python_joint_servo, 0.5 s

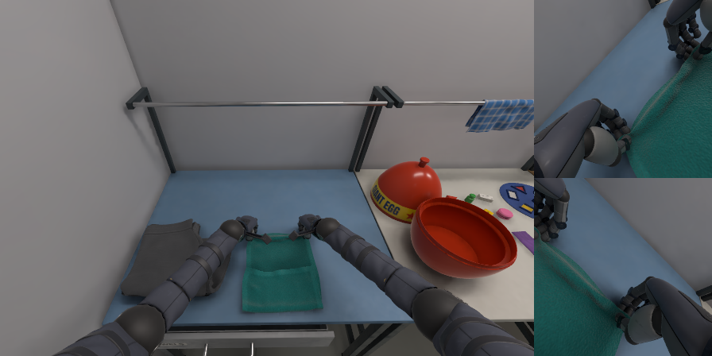R joints 37 19 -55 57 24 -36 28, 640 -142 793, 5 1 -100, 97 23 5, 0, tips 17 45 120, 20 61 125, 4 60 124, -13 58 122, -28 60 109. L joints 31 4 -37 56 9 -41 19, 631 60 795, 6 -2 -100, -96 26 -6, 0, tips 17 -44 120, 22 -60 125, 4 -59 124, -13 -57 122, -27 -59 109. Torso joints 830. Base. Head 0 42. Camera 132 0 1548, 74 0 -67, 0 -100 0
right.servo_j([0.653, 0.330, -0.956, 1.001, 0.419, -0.627, 0.490])
right.gripper.move(0.000)
right.move_thumb(0.017, 0.045, 0.120)
right.move_index(0.020, 0.061, 0.125)
right.move_middle(0.004, 0.060, 0.124)
right.move_ring(-0.013, 0.058, 0.122)
right.move_little(-0.028, 0.060, 0.109)
left.servo_j([0.541, 0.075, -0.651, 0.973, 0.160, -0.716, 0.336])
left.gripper.move(0.000)
left.move_thumb(0.017, -0.044, 0.120)
left.move_index(0.022, -0.060, 0.125)
left.move_middle(0.004, -0.059, 0.124)
left.move_ring(-0.013, -0.057, 0.122)
left.move_little(-0.027, -0.059, 0.109)
torso.move(0.830)
base.move(0.000, 0.000, 0.000)
head.move(0.000, 0.734)

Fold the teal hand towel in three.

right.servo_j([0.625, 0.342, -0.945, 1.027, 0.374, -0.600, 0.517])
right.move_thumb(0.019, 0.067, 0.109)
right.move_index(0.020, 0.042, 0.118)
right.move_middle(0.004, 0.052, 0.122)
right.move_ring(-0.013, 0.056, 0.122)
right.move_little(-0.027, 0.058, 0.109)
left.servo_j([0.510, 0.087, -0.649, 0.999, 0.135, -0.687, 0.352])
left.move_thumb(0.020, -0.066, 0.110)
left.move_index(0.020, -0.042, 0.118)
left.move_middle(0.004, -0.050, 0.121)
left.move_ring(-0.013, -0.054, 0.122)
left.move_little(-0.027, -0.056, 0.109)
